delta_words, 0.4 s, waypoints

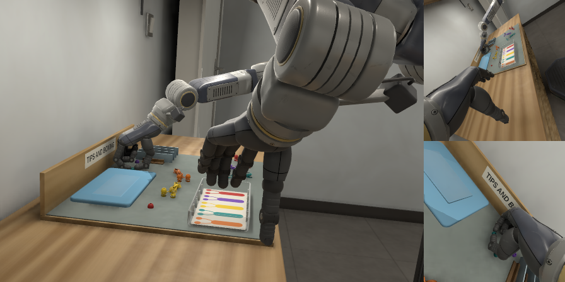R -184 305 998, -4 100 -2, -96 -5 -28, 1, tips 17 34 106, 19 56 108, 7 44 72, -9 40 64, -21 39 58. L 55 168 456, -6 98 19, 30 20 -93, 96, tips 15 12 123, 21 -106 124, 4 -106 125, -13 -107 122, -28 -104 102. Base. Camera 313, 2 21 98, 100 -8 0

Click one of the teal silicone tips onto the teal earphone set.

R up 7 away 1 close 1t500502499i500498500m500500499r499501499l500501499 L right 0 B500500500
